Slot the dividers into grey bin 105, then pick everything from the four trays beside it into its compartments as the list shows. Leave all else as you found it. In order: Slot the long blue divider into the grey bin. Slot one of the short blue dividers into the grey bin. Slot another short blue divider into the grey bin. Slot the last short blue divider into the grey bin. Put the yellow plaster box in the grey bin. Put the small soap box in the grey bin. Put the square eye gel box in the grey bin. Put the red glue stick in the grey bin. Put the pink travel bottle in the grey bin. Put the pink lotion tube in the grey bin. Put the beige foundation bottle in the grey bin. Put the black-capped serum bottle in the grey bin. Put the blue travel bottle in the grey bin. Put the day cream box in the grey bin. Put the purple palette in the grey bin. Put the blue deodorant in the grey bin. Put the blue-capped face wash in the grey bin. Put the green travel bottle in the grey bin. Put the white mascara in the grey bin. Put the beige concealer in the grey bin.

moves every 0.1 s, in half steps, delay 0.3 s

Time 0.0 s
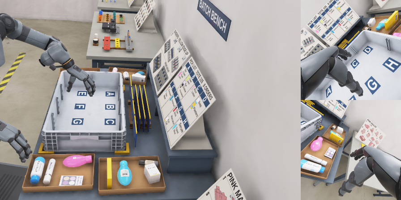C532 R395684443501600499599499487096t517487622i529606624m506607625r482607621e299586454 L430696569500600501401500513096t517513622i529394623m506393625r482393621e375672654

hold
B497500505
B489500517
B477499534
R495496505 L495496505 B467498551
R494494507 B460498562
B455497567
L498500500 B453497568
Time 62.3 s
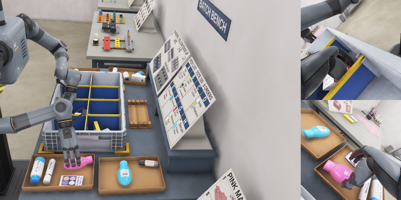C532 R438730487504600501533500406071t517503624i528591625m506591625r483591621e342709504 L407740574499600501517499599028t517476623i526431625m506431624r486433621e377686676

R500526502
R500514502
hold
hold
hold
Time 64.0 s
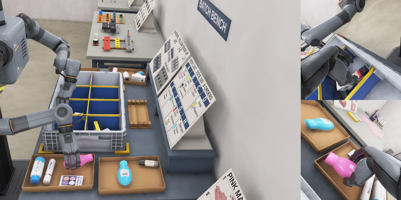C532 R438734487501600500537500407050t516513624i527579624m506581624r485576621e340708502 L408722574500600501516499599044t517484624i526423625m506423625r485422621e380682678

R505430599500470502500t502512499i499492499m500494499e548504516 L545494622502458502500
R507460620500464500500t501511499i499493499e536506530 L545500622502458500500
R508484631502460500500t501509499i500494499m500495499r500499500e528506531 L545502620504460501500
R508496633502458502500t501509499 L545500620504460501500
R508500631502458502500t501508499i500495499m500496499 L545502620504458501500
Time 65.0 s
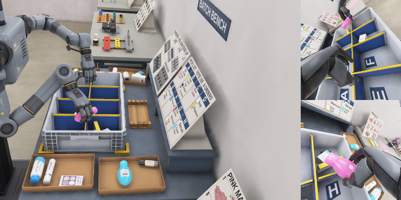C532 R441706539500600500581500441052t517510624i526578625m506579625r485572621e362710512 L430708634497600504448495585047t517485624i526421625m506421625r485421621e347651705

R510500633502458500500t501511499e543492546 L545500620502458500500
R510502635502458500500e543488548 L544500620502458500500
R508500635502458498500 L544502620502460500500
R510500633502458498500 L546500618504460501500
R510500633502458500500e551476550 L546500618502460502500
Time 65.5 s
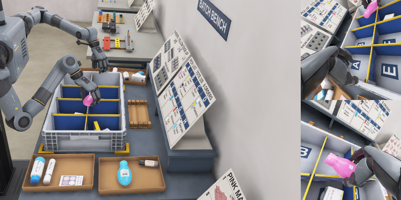C532 R443706574499600499597500476051t517511624i526578625m506579625r485572621e374708523 L442708666494600503420494560047t517485624i526421625m506421625r485421621e342644707

R510500635502458500500t501510499e577460531 L546502618502460502500
R510500635502458500500e597442517 L544512618502460502500
R510500633502460500500e602424518 L543528612502460502500
R508502631502460500500e597412525 L537556594502466500500
R508506624504462501500e583410532 L529580574502474500500
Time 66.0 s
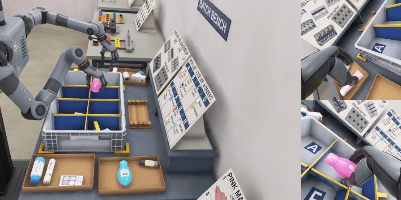C532 R446706610500600499599500514051t517511624i526578625m506579625r485572621e392698534 L454708699492600501404491527047t517485624i526421625m506421625r485421621e347648706

R507512598504470501500e548436535 L515582542502486500500
R506518567504478501500e516470530 L507566516
R501514533 L502536500
L501512496502500498500
L499500496
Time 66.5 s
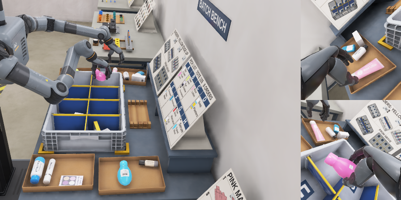C532 R448708638500600498590501543051t517511623i526578625m506579625r485572621e408681541 L461722718490599499401490503047t517485624i526421625m506421625r485421621e355658703

hold
R502504500 L500502500
R502526500 L500518500
R500554500 L500536498
R500582500 L498546498
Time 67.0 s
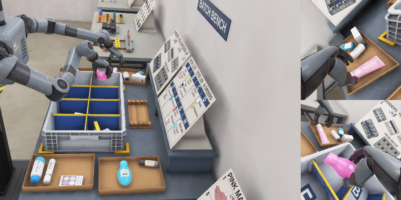C532 R448709642500600499588500547051t517511623i526578625m506579625r485572621e409680543 L461727718490600500401490503047t517485624i526421625m506421625r485421621e356661702

R500596500 L498544500
R500592500 L498536500
R500578500502500498500e486514497 L498526500
R498554500 L498514500
R498534498
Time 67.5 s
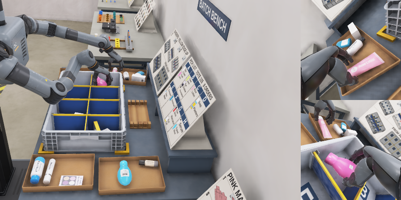C532 R449728642500600499588501547051t517511623i526578625m506579625r485572621e404686543 L461737718490600500401490503047t517485624i526421625m506421625r485421621e358666700

R498516500
hold
hold
hold
hold
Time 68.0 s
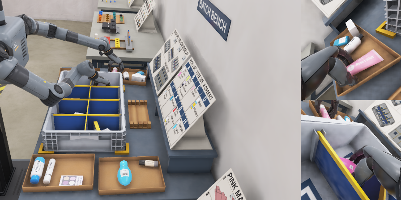C532 R449739642500600500588500547051t517511623i526578625m506579625r485572621e402687543 L460740718490600500401490503047t517485624i526421625m506421625r485421621e358666699

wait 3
R502498500t500505500i500497500m500498500 Lt500493500i499506500m500506500r501506500
Rt500501500i500499500m500499500 Lt500487500i499512500m500512500r501511500
R500496500t500499500i500501500m500501500r500501500 Lt500495500i499506500m500506500r501507500
R500492500t500499500i500502500m500502500r500502500 Lt501492498i500504499m500501499r501506500
R500472500t500498500i500503500m500503500r500503500 Lt502481495i499509497m500502498
R500446498t500497500i500503500m500503500r500504500 L498496500t503471491i499515496m500506498r500502500
R498412498t500493500i501509500m500508500r499512500 L498476500i499516496m500507498r500505498
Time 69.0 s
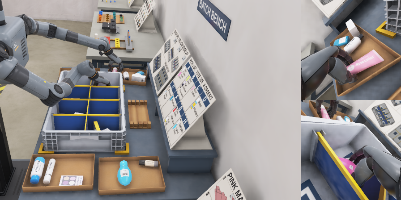C532 R449738643500600500588500547054t517509623i526579625m506580625r485573621e403687543 L460740718491600500401491503034t516479624i526428625m506429625r485429621e358666699

R502390490500502500500i501510500m500509500r499514500 L500450500t503472491i499518495m500508498r500506498
R510388465500512500500r499513500e526478483 L501420496
R520406435500524502500t500499500e521486468 L498398489r500504499
R531442404502536502500e523488442 L496390471500506500500
R537476385503544503500e523488421 L493398445500514500500
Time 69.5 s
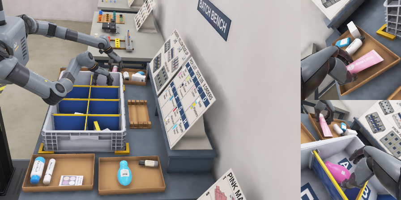C532 R449721642500600501589499546069t517503624i527588625m506589625r484585621e406684542 L460735719491600500400491503030t516475623i526428625m506429624r485431621e357664700

R539496376503548503500e517490414 L492424416500522502500
R540502374503548503500e501500420 L488450393500528502500
R541504376502548500500e487510430 L487476382500532502500
R541502376502550500500e481514437 L485492380500532500500t503473491
R539502376502550500500e480514440 L486500378498532500500
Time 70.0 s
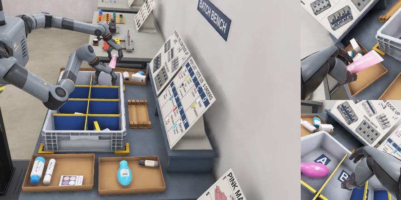C532 R458707614500600504599500511073t517502624i528591625m506591625r483592621e411681521 L459708704491600502402490515030t516476623i526428624m506430624r485431621e351651705

R540504374502550500500e477512444 L486502378498534502500
R542504374502548498500e477508448 L486500376498534502500
R541504376502548498500e478504450 L486498376500532500500
R539504376502550498500e479502456 L486500378500532500500
R539502376502550498500e480500461 L486500378498532500500
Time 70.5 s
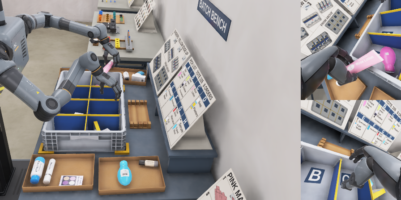C532 R467707584502600508596500471073t517502624i528591625m506591625r483592621e406684508 L456707675491600504409490541030t516476623i526428624m506430624r485431621e352652705

R539500377500548498500e483498466 L486500378498532500500
R539502377500548498500e486498470 L486500378500532502500t503474492i499516496m500506498
R539502377503548497500e489496473 L486500378500532500500
R541500378503548497500e493492476 L486500378498532500500
R538500379501548496500e498490483 L486500378498532500500
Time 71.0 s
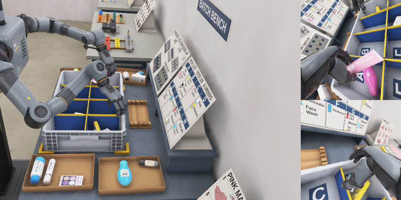C532 R478708551507599509573501432073t517502624i528591625m506591625r483592621e400685496 L452707643493600507426490566030t516476623i526428624m506430624r485431621e361660701

R538502379499548496500e503488486 L486500378500532500500
R540504380499548496500e508486492 L486500378500532500500
R540504380501546496500e513482497 L486500378498532500500
R537518385501544496500e514484501 L485500380498532500500
R533534397499542496500e517486506 L485500388500530500500
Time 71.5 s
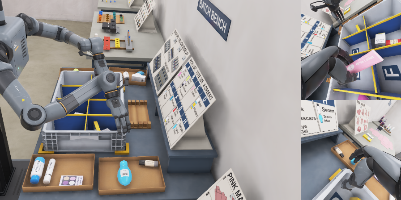C532 R490708515514599505532500405073t517502624i528591625m506591625r483592621e399682490 L448708607495599509451490587030t516476623i526428624m506429624r485431621e382669687

R524546429498530498500 L489498410500524500500
R514548464498514498500 L492498435498518500500
R505532489498504498500 L495498466
hold
R500498502500500500500
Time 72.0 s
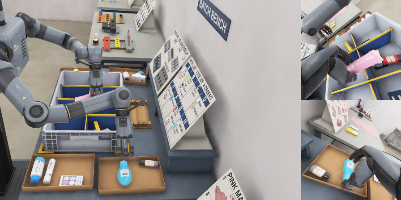C532 R498716489518598501498501400073t517502624i528591625m506591625r483592621e402679491 L445708578497599510475489596030t516476623i526428624m506429624r485431621e396672670

hold
R500500500
hold
hold
B504500500
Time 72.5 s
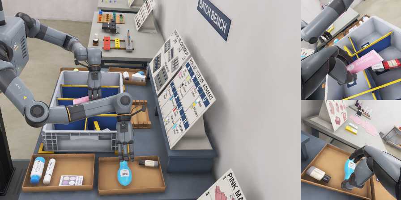C532 R499719488518598500497501400073t517502624i528591625m506591625r483592621e402680492 L444708576497600509477490597030t516476623i526428624m506429624r485431621e396672669

B516500501
B531500502
B543501508
B546501511
B540501509
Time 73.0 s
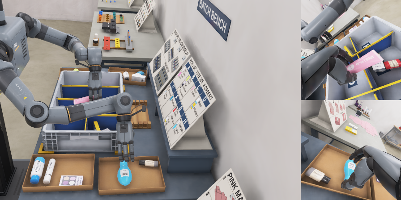C532 R500717486519598500496501400073t517502624i528591625m506591625r483592621e407680491 L447707574498600509479491597030t516476623i526428624m506429624r485431621e404672669

B526501507
hold
hold
hold
hold
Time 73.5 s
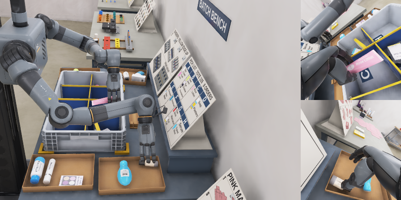C532 R524720491517599500497501400073t517502624i528591625m506591625r483592621e426680494 L469708578496600509477490597030t516476623i526428624m506429624r485431621e419672672

hold
hold
hold
hold
hold
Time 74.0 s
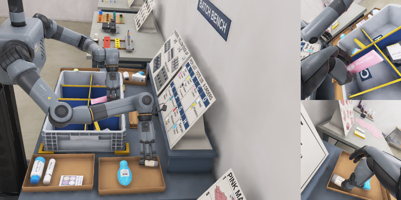C532 R522718491518598500498501400073t517502624i528591625m506591625r483592621e426680494 L467708578497600509477490597030t516476623i526428624m506429624r485431621e419672672

L500500500
R504510499 L502508500 B500500500
R504532499 L502526500
R504554501 L500546502500502500500
R504570501 L498568502
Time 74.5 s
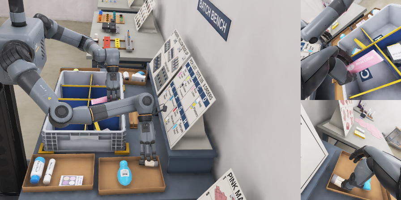C532 R522718491518598500497501400073t517502624i528591625m506591625r483592621e426680493 L467708578497600509477490597030t516476623i526428624m506429624r485431621e419672671

R506570499 L500584502
R504558501 L500590500
R501538496 L500584500t504474492m500505499
R497518487 L498568500500500500500
R496504479 L498550500
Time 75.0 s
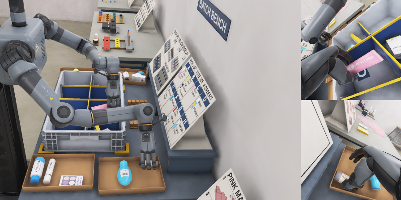C532 R523734490518598500497501400073t517502624i528591625m506591625r483592621e426683498 L467724578497600509478490597030t516476623i526428624m506429624r485431621e415679670

R500498473 L498536500
R498494479 L500524500
R497478495
R493464513
R490462527e498496489
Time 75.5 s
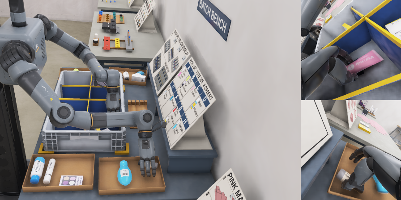C532 R523738486518598500498501400073t517502624i528591625m506591625r483592621e425683497 L467739578497599510478490597030t517476623i526428624m506429624r485431621e413683668

R490472528
R494486517 Lt503475492
hold
hold
hold
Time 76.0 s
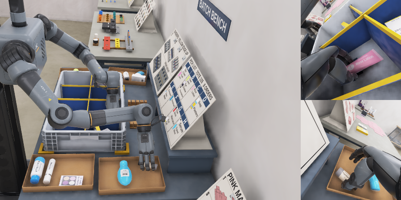C532 R521730490518598500497500400073t517502624i528591625m506591625r483592621e424683495 L467740578497599509478490597030t517476623i526428624m506429624r485431621e412683668

R500500502500482502500t500504500i500496500m500496500r500497500
R500500500499462504500t500510500i499490500m500491500r501491500
R498500498499452506500t500503500i500498500m500499500r501494500 L500500500
R498500498499446506500t501513500i500494500m500497500r501494500
R500498500499442506500t500503500m500496500r500498500
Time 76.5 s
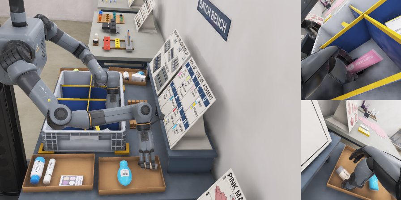C532 R521730491516599502511500401064t517506624i527587625m506587625r484588621e422683492 L467740578497599509478490597030t517476623i526428624m506429624r485431621e412683668

R500498500497442505500t500503500r500496500e473484455
R500500498497444505500i500499500m500498500
R500502498497444505500t500511499i500494500m500498500
R500500500497442505500t500501500i500498500m500497500
R500500500495442505500t500504500i500496500m500496500
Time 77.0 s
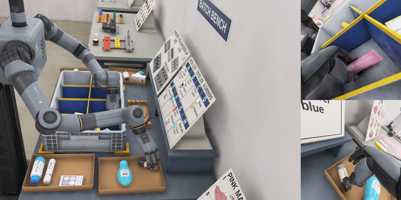C532 R521730490508600506559500419052t517513624i527581625m506582625r484581621e415680481 L467740578497599509478490597030t517476623i526428624m506429624r485431621e412683668

R498500500495444503500t500495500i500502500m500499500
R500500502495444503500e488472471
R500500500495442503500t500497500
R500498500494442501500
R498500500494444501500
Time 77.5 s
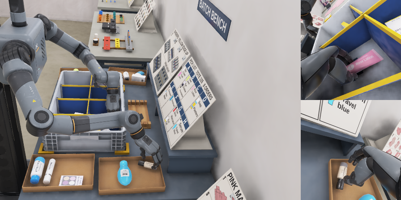C532 R521731490501600503592501460048t517515624i526579625m506580625r484581621e410674473 L467740578497599509478490597030t517476623i526428624m506429624r485431621e412683668

R498500500494444501500
R500498500494442499500
R500500500494442499500
R498502500494444499500
R498500500494444499500
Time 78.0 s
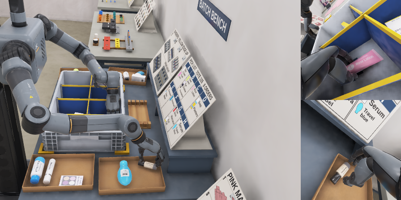C532 R520731490499600497600501507049t517514624i527580625m506580625r484581621e409669469 L467740578497599509478490597030t517476623i526428624m506429624r485431621e413683668

R498500500495442497500
R498500500495442497500
R498502502495442497500
R498502502495442495500
R498500500495442493500
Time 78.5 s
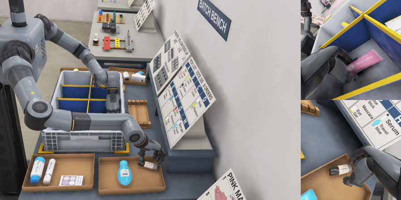C532 R520731490504600492582501557049t517514624i527580625m506580625r484581621e413663468 L467740578497599510478490597030t517476623i526428624m506429624r485431621e413683668

R496504499495442495500
R498508500497444495500
R500514500497452495500
R500524500498470498500
R498532498
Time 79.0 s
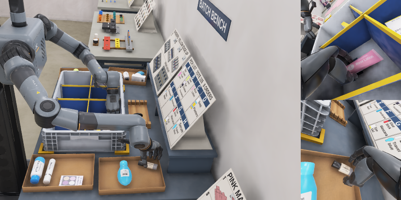C532 R520732490514599493537501593049t517514624i527580625m506580625r484581621e421665476 L467740578497599510478490597030t517476623i526428624m506429624r485431621e413683668

R496522489
R494508478 Lt502475492m500505499r500505498
R493500474
R493496476
R496478489
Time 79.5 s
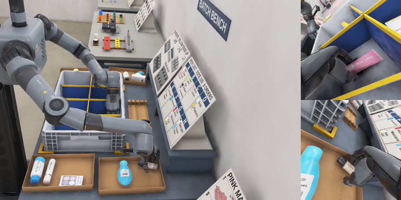C532 R519738489516599495524501597049t517514624i527580625m506580625r484581621e426666481 L467740578497599509478490597030t517476623i526428624m506429624r485431621e412683668

R497460503
R495454515e482480471
R494458519
R497474514
hold
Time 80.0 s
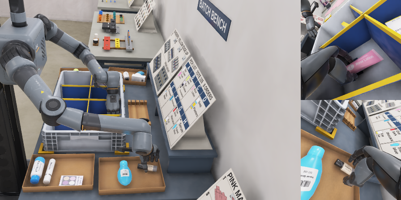C532 R518731486516599494525502597049t517514624i527580625m506580625r484581621e423663476 L467740578497599509478490597030t517476623i526428624m506429624r485431620e413683668

hold
hold
hold
R502500500503492486500t500502500i500499500m500499500r500496500
R504506501506486475500t500506500i500497500m500498500
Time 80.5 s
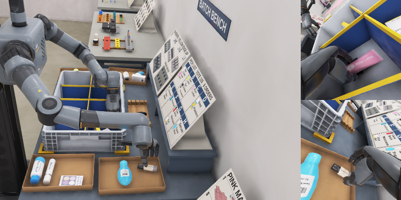C532 R518728488516599494525502597049t517514624i527580625m506580625r484581621e421662475 L467740578497599510478490597030t517476623i526428624m506429624r485431620e413683668

R502522498507486475500t500502500i500498500m500497500r500498500
R502538498507488479500t500504500i500498500r500499500
R502546502505494487500t500499500
R502544502501498494500
R500536502 Lr500504499
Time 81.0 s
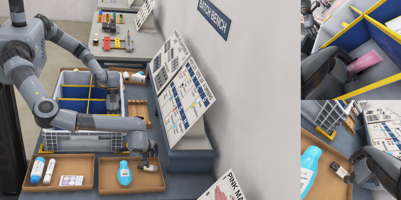C532 R519732488532595501515494599043t517518624i526578625m506577625r485577621e418666474 L467740578497599510478490597030t517476623i526428624m506429624r485431620e413683668

R500526502
R500512500
R500504502
hold
hold
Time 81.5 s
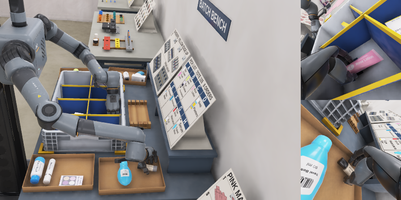C532 R519740489535594502514493599044t517517624i526577625m506577625r485577621e420670477 L467740578497599509478490597030t517476623i526428624m506429624r485431621e413683668

Rt501503500i500497500m500497500r500496500 Lt501481495i499512497m500504499r500503499
Rt501508500i499491500m500491500r501491500 L500498500t500494499i500504500m500501500r500501500
Rt501512500i499488500m500489500 L500496500t500501500i500499500m500499500r500499500
Ri499494500m500494500r501494499 L500492500t500501500i500499500m500499500r500499500
Rt501505500i500496500m500496500r500496499 L500476500t500501500i500498500m500498500r500498500
R500500500t501509497i500494498m500497498r501494500 L502454500t500502500i500498500m500497500r500497500
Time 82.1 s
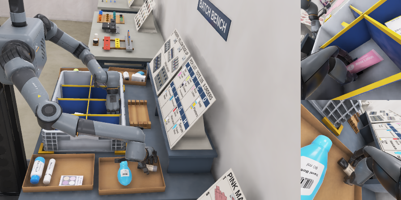C532 R519740489535594502514493599039t516518624i526573625m506573625r485573621e420670477 L467740578497599509478490597031t516476623i526428625m506429625r485431621e413683668

R500480500t502519494i499488496m500494497 L502422500t500507500i501495500m500495500r499494500
R500452500t503521494i499488496 L502398502t500509500i501493500m500493500r499492500
R500418502t502514497i499491498m500496499e485466466 L501388515498496500500i500496500m500495500
R494394507500498500500t502514497e482456461 L503394535498488500500
R489384524500492500500t502515496i499490497e481454465 L506422569494476499500
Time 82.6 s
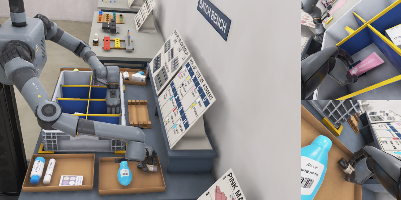C532 R519739489535594502514493599026t516524623i525567625m506567624r486563621e419670477 L467730578497600509478490597040t516480623i526424625m506425625r485426621e414680670

R480394547498486502500e484458472 L509452598492468498500t501500500r500499500
R467418575496478501500t503516496m500495498e486468479 L511480617490462498500
R459446595494470501500t503517496i499489497m500494498e492480488 L512496621491460496500
R452474606494466501500t503518495i499488497 L511502621491460494500
R451490612494464499500 L511502619493460494500
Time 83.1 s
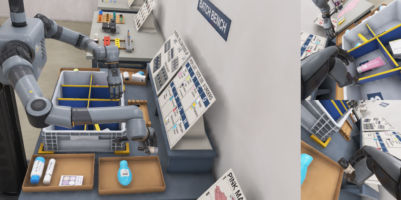C532 R516711496534594503507495600025t516525623i525567625m506567625r486562621e413658467 L469706594498600504459496591051t517487623i527420625m506420625r484420621e405672686

R451498614494464499500 L511502619493460494500
R451500612494466499500t502514497i499490497m500495499 L511502619493458492500
R451500612494466499500t502511498i499491498m500496499e524508520 L511502621493458492500
R451500614494464499500e529508525 L511502621493460492500
R451498612494464499500e534512532 L511502619496460491500
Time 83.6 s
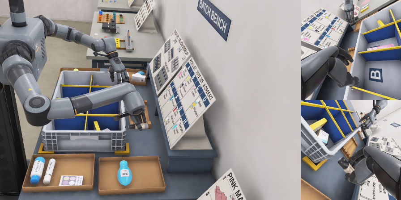C532 R504706525533594507475501597025t516525623i525567625m506567624r486562621e415658468 L472706626504600496429506570051t517487623i527420625m506420625r484420621e381666701

R449500614495464497500t502511498i499493498m500497499e535516536 L509502617496460491500
R451500614495466497500t502510498e538516543 L509502617496460489500
R451498612495466497500e542514550 L509502619498458489500
R451498612495464495500t502512498i499492498e543512556 L509502619500458490500
R449500612495464495500t502513497m500496499 L511504617500460490500
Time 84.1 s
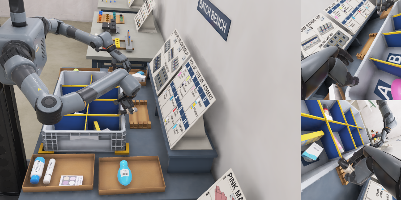C532 R491706556532594512445508583026t516524623i525567625m506567625r486562621e424662477 L475706658514599493409516538051t517487623i527420625m506420625r484420621e363660706

R449500614497466495500t502515496i499490497m500496498 L512510615500460490500
R451500612497466495500 L510520613500460490500
R451500610497466493500t502516496i499488497m500494498r500497500 L509544600500464492500
R455504605497468493500t502517496 L507564579502472492500
R464512580499474496500t502518496i499487497m500493499 L504568546503482495500
